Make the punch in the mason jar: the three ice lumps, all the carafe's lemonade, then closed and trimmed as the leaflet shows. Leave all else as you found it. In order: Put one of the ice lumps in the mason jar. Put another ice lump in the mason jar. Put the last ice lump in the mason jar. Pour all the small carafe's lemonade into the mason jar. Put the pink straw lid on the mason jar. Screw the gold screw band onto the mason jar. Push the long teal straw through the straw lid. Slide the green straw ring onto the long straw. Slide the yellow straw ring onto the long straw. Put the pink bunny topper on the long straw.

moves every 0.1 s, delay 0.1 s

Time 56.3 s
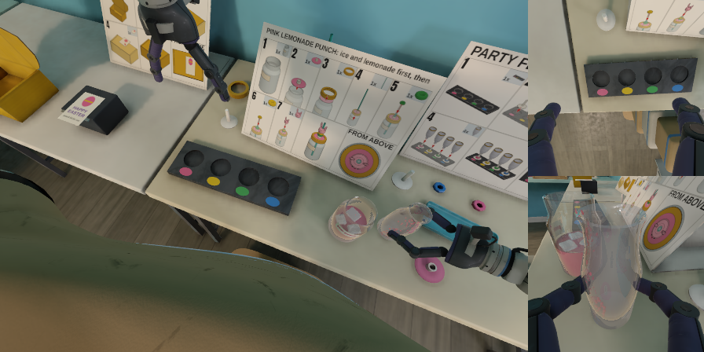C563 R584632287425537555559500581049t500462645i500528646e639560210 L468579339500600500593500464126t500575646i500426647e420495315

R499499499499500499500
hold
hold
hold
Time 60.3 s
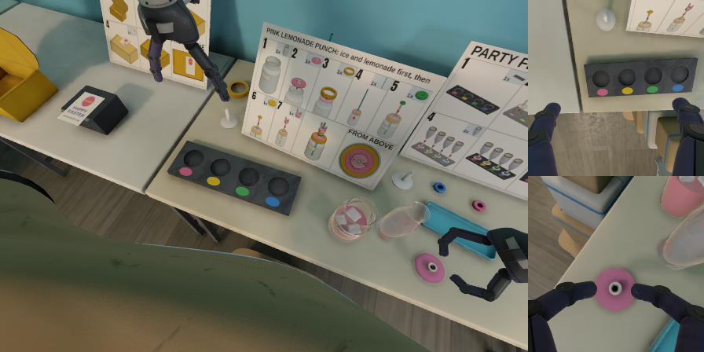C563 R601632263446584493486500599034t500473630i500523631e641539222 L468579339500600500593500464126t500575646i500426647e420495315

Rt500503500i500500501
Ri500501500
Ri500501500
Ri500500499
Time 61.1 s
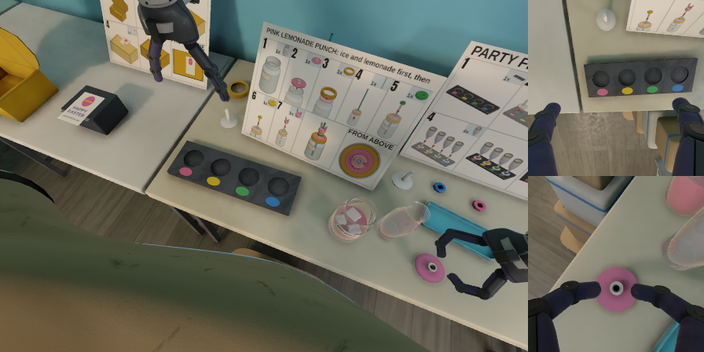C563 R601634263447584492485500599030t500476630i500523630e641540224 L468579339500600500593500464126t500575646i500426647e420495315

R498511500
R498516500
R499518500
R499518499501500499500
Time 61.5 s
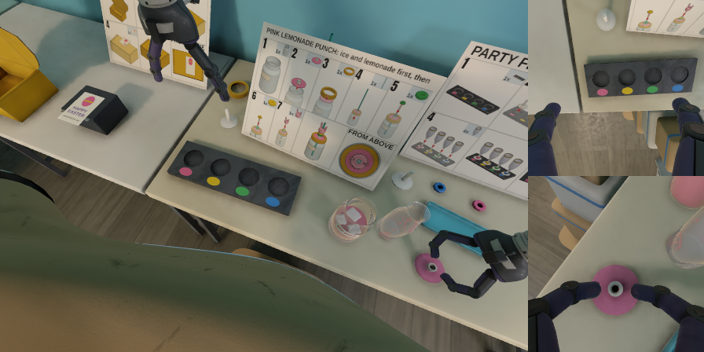C563 R600640263447584491485500599030t500476630i500523630e640542226 L468579339500600500593500464126t500575646i500426647e420495315

R499513499
R500507499
R499502499
R499500500
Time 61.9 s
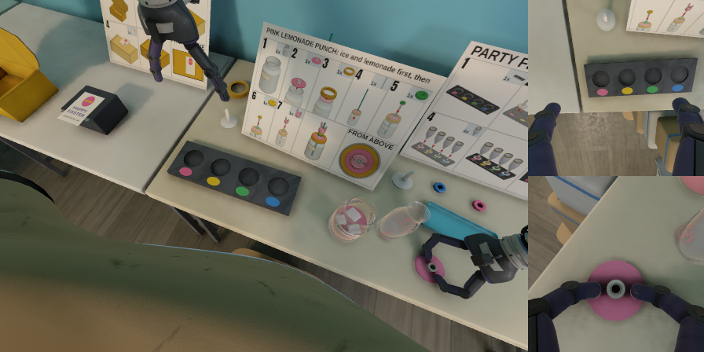C563 R600645263448585492485500599030t500477630i500523630e639546228 L468579339500600500593500464126t500575646i500426647e420495315

Ri500500501
hold
Ri500500501
Rt500504501i500496501
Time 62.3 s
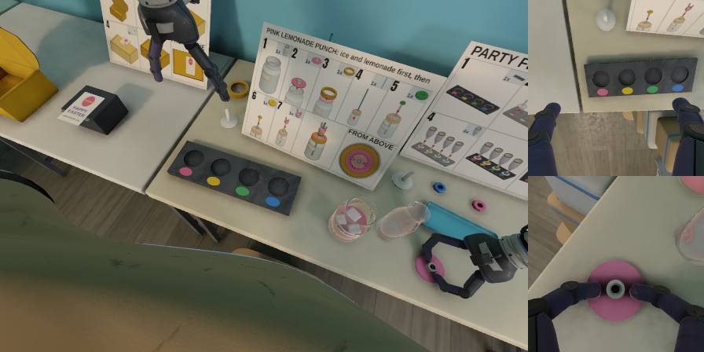C563 R600645263448585492485500599029t500476630i500522630e639546228 L468579339500600500593500464126t500575646i500426647e420495315

hold
Rt500504500i500496500
Rt500503500i500495500
hold
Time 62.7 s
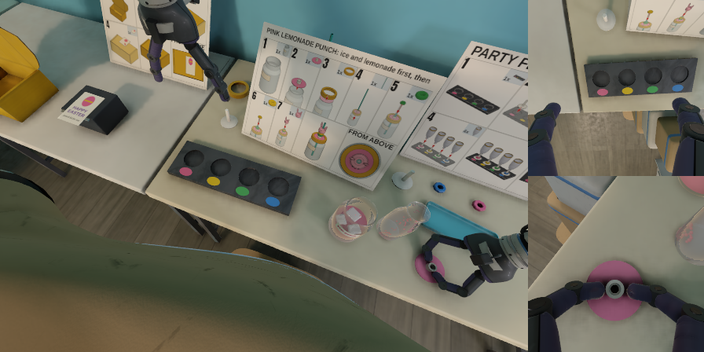C563 R600645264448585492485500599022t500481630i500519630e639546228 L468579339500600500593500464126t500575646i500426647e420495315

Rt500502500i500495500
Rt500498500i500495500
hold
Ri500495501
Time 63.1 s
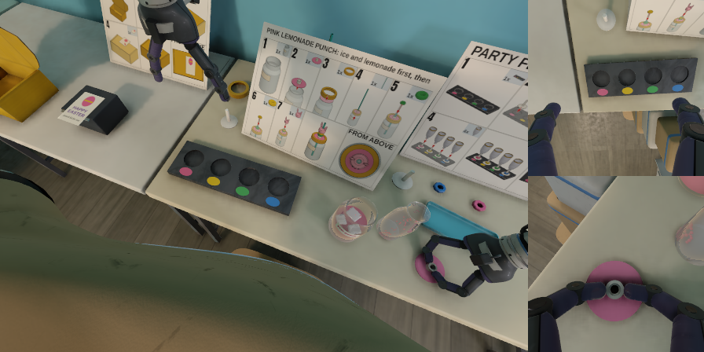C563 R600645264448585492485500599017t500481629i500514630e639546228 L468579339500600500593500464126t500575646i500426647e420495315

Rt500502500i500499500
Rt500504499i500498498
Rt500505499
Rt500505499i500496498
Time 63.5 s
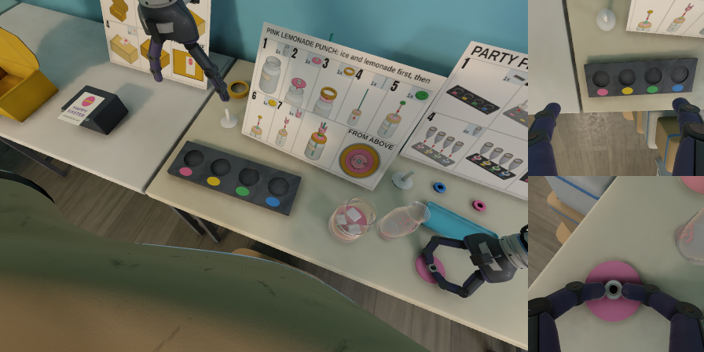C563 R600645263448585492485500599015t500482629i500513630e639546228 L468579339500600500593500464126t500575646i500426647e420495315

hold
hold
R500497499
R500494499
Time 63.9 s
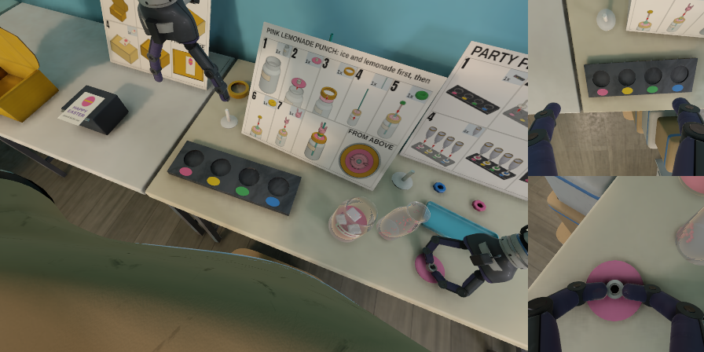C563 R600645263448585492485500599014t500483629i500514630e639546228 L468579339500600500593500464126t500575646i500426647e420495315

R499489499t500502500
R500483500500500501500t500501500i500497499e502490501
R505476503501498503500
R510471507503496506500
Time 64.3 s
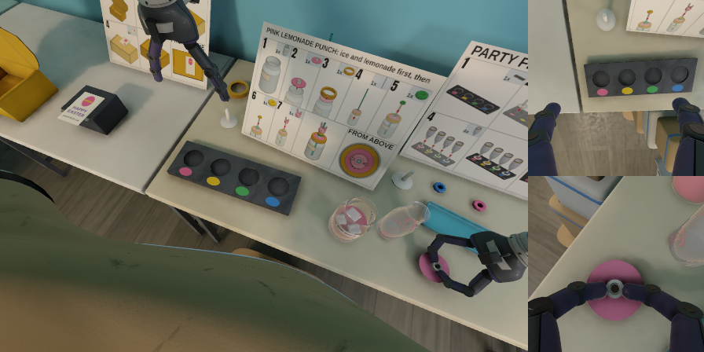C563 R601640264447584492485499599015t500483630i500514630e640543227 L468579339500600500593500464126t500575646i500426647e420495315

R514465512504494509500
R514460517505493510500
R506455520505493509500i500496498
R496452522504494506500t500503499i500495498
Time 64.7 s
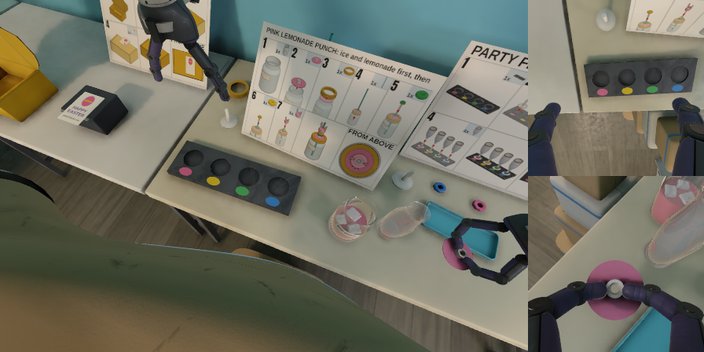C563 R606624270438578493477490597015t500483630i500514630e640537228 L468579339500600500593500464126t500575646i500426647e420495315

R483454520502495502500
R472456520501496499500i500494498e493477513
R465461520499497497500i500495498
R460466522498498495500
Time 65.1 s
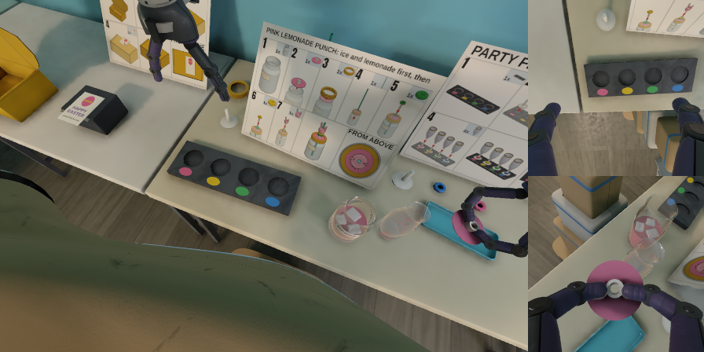C563 R599606279437577491471487595014t500483630i500513631e638529232 L468579339500600500593500464126t500575646i500426647e420495315

R458477525497497493500
R458487528497495492500t500503498
R461499527496495493500
R468508523497495494500t500502499i500497499
